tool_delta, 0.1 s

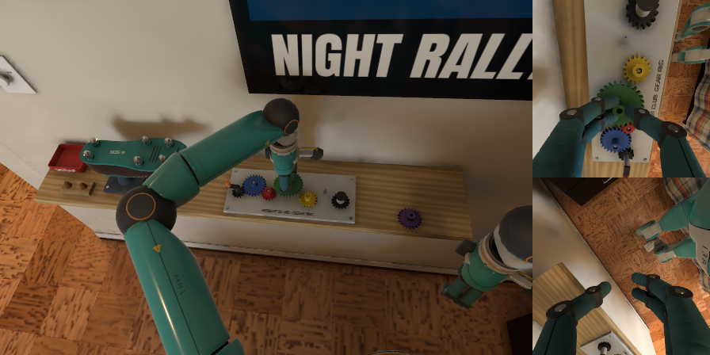R 282 687 173, -3 100 1, -60 -1 -80, 27, tips 0 -22 145, 12 22 147, -12 22 147. L -31 744 442, 0 100 -1, -15 -1 -99, 6, tips 0 12 144, 12 -11 146, -12 -11 146. Camera 1663, -10 85 52, 99 11 0

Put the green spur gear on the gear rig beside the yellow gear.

R500500500500500500501i500500500m500500500 L501499504500500501494t500490496i500507497m500509497
